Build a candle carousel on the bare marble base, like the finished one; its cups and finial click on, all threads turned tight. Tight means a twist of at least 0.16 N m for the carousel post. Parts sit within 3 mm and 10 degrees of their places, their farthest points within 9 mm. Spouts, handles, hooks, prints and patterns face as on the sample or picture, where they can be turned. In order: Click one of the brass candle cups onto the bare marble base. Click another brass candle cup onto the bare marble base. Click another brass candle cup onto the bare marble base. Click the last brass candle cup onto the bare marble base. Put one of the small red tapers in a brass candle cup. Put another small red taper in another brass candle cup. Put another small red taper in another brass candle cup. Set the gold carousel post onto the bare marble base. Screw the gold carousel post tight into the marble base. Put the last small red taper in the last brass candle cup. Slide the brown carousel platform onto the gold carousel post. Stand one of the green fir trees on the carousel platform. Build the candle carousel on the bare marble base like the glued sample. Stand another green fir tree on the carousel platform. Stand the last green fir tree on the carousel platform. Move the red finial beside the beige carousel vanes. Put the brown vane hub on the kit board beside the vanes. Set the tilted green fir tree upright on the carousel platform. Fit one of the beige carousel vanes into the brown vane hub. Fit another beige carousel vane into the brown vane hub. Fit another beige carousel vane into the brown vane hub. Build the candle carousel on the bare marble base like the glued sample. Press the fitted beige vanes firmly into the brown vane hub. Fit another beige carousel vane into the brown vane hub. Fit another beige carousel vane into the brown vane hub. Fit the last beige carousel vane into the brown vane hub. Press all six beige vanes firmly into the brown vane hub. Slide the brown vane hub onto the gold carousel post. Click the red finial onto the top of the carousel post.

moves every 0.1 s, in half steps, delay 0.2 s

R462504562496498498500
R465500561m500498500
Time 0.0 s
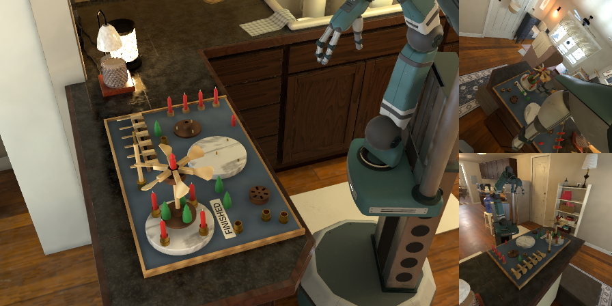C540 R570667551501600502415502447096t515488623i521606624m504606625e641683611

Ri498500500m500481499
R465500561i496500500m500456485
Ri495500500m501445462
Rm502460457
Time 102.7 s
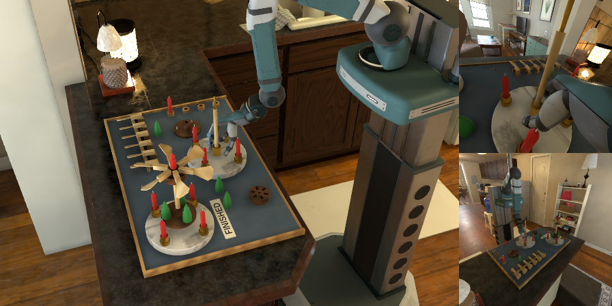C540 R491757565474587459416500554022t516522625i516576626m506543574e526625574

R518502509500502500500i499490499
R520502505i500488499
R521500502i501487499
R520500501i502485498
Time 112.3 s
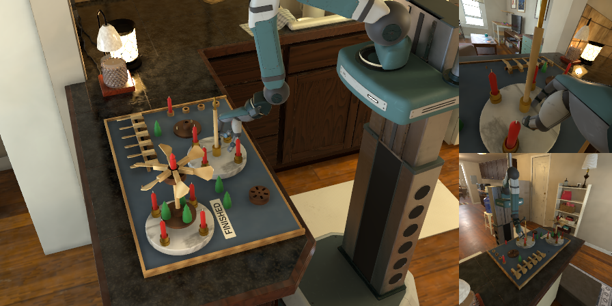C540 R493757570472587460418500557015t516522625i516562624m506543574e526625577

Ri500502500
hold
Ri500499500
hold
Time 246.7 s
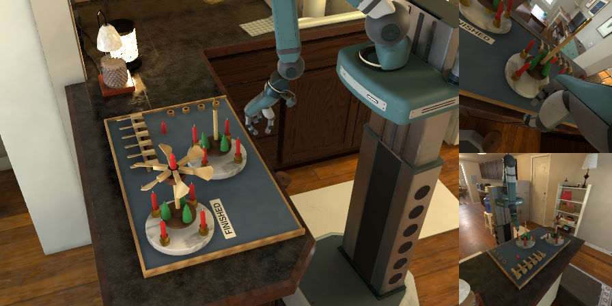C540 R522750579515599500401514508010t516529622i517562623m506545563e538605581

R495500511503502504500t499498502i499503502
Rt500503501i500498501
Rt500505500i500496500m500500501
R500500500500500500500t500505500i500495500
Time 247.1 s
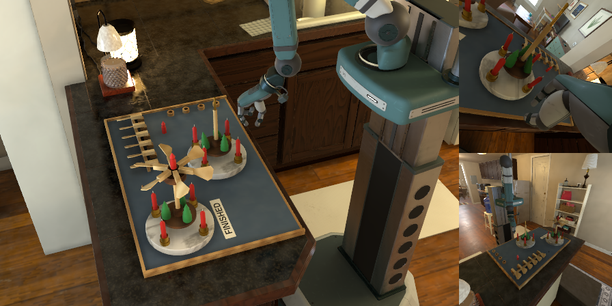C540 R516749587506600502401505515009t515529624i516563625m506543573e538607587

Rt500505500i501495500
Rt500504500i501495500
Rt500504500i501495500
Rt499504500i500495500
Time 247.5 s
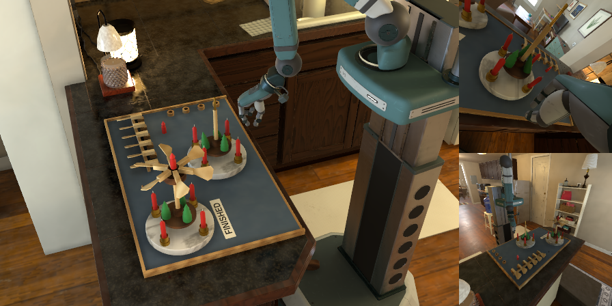C540 R516749587505600502401505515001t515534624i516558626m506543574e538607587

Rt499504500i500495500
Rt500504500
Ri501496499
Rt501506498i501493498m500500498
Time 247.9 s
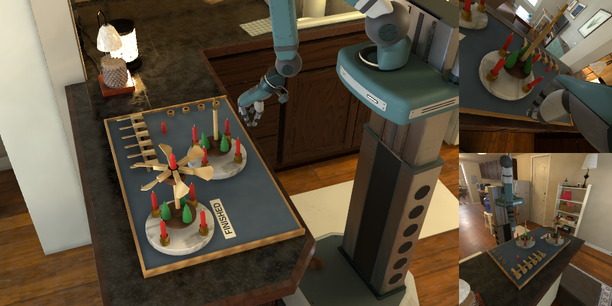C540 R516749587505600502401505515000t515539624i516553626m506543574e538607587

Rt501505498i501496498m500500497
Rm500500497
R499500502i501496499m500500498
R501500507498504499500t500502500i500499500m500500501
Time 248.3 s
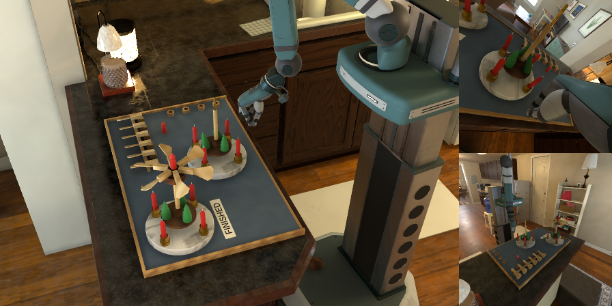C540 R516749587505600502401505515000t515540625i517551625m506543572e538607587

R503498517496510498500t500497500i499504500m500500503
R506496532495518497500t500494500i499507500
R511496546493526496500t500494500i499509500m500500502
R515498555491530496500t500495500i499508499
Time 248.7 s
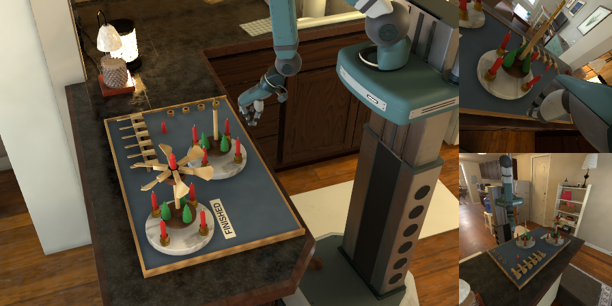C540 R516749589506600500402506518000t515539625i517552626m506543572e538607588

R516500557489534495500t500495500i499507500
R520504557488534492500
R525506553488534492500t500495500i499505500
R526508551488534492500
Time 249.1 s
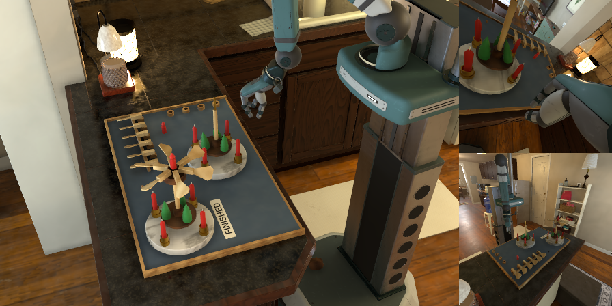C540 R519748599508599492408511539004t515533624i516561625m506543574e542605596

R528510547488534492500t500496500i500505500
R529514546488534492500i500503500
R530516542488534492500t500496500i500504500
R532516539488532492500
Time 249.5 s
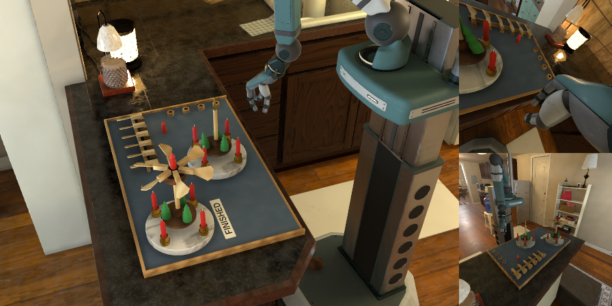C540 R524750608510598480422520559012t515528624i515566625m506543574e545605604

R533518537488532492500t501496500i500504500
R534520535487534491500
R538520532487534491500t500496500i500504500
R537522530487532491500
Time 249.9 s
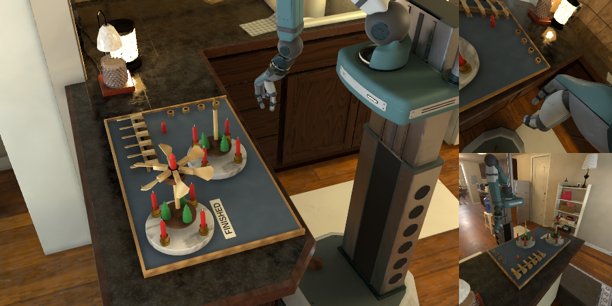C540 R531754616509595469440530574017t515524624i515570625m506543574e548608612

R536524527487532491500t500496500i500503500
R538524523487532491500
R538524522487532491500t500497500i500503500
R539526520485532490500
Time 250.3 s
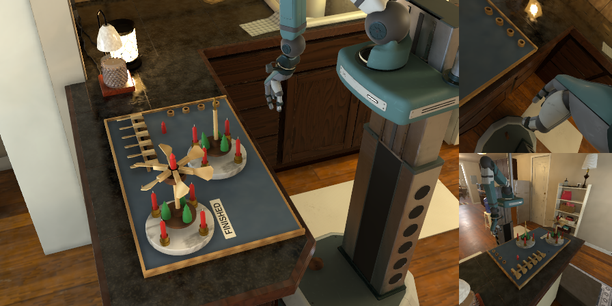C540 R538758621506590457462542582023t515520624i515574625m506543574e550611620

R538528517485532490500t500497500i500503500
R538528514487532491500t500497500
R538530513487532489500t500496500i500503500
R538530508486532488500
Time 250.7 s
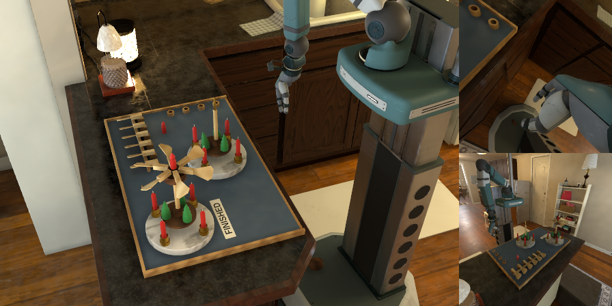C540 R546764624501585447486553584028t515517624i515577625m506543574e553616628

R538530504486532488500t500497500i500503500
R537532503486532488500
R538534501486532488500t500497500i500503500
R537534498486532488500
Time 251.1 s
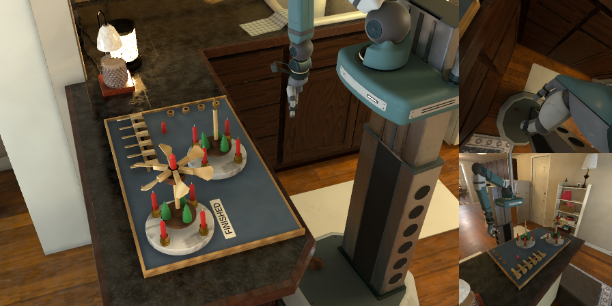C540 R554770626494579439510561578033t515514624i515580625m506543574e557623636

R534534495486530488500t500497500i500503500
R533534492486530488500
R532536489487530487500t501497500i500503500
R533538488485530486500
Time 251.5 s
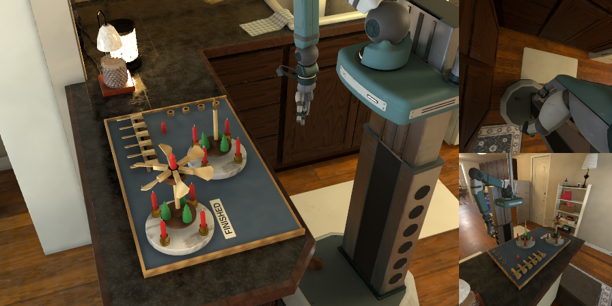C540 R562777626485573433533567566037t515511624i515583625m506543574e561631643

R532538485485530486500t500497500i500503500
R531540482485530486500t500498500
R530540479486530484500t500497500i500502500
R530542477486530484500t500498500
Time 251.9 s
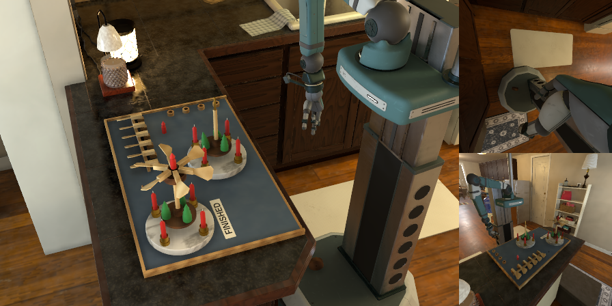C540 R569785623477567430553569548042t515508624i515586625m506543574e566641649

R529544474484528483500t500498500i500502500
R529546470484526483500
R528546467484526483500t500498500i500502500
R530548463482526482500i500502500
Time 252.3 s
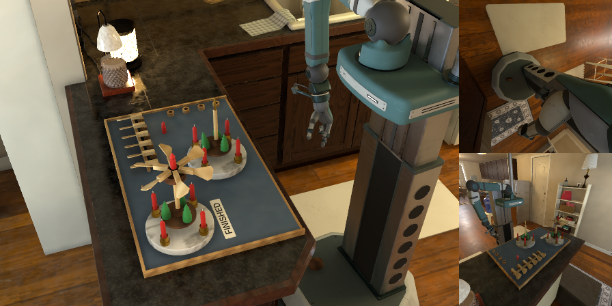C540 R576794618468562428570566526045t515505624i515588625m506543574e571653653

R528550458482524482500t500498500i500502500
R526550453483522480500
R522546451484518483500
R519536458487514487500
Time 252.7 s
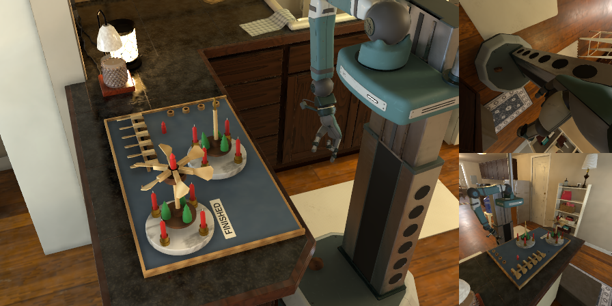C540 R582804610462557427581558503048t515503624i515590626m506543574e577668655

R513526469489508490500
R506516479495504493500
R502508487497502496500
hold
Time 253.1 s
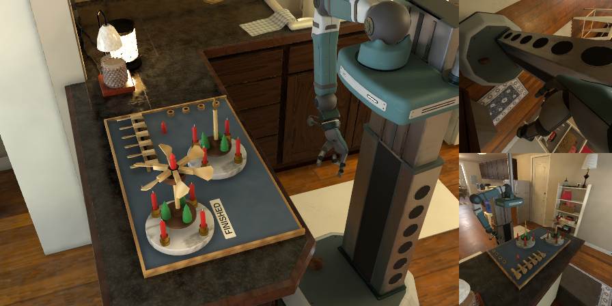C540 R586812601460553425586549489049t515503624i515591626m506543574e579680654

hold
hold
R499500502
R499504502
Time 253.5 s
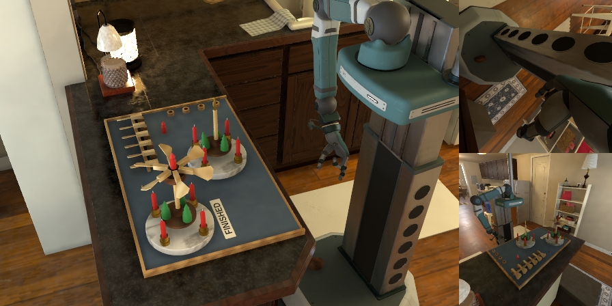C540 R587813600460553425587547487049t515503624i515591626m506543574e579682653

R500510500e500510500
R500518500e500518500
R500524500e499524502
R500530500e499530502
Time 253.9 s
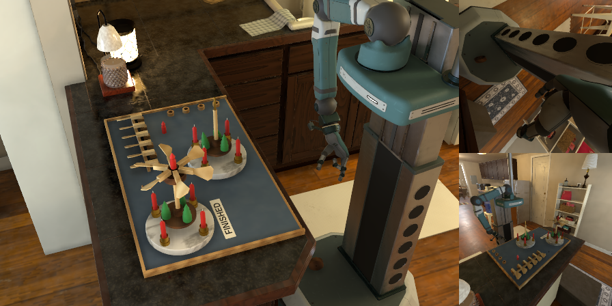C540 R587815600460553425587548487049t515503624i515591626m506543574e579683653

R500536500e498536499
R500542500e499540497
R500548500e499546497
R500550500e499550497
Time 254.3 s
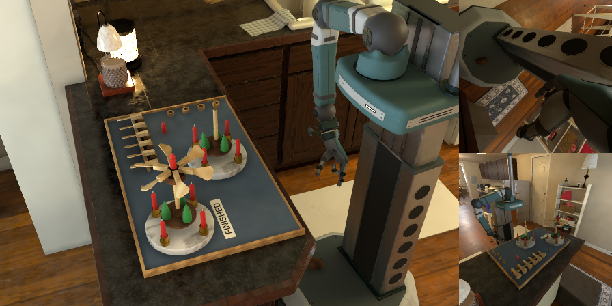C540 R587822600460553425587548487049t515503624i515591626m506543574e579689653

R500544500e498544499
R500540500e500540500
R500540500e500540500
R500538500e500538500
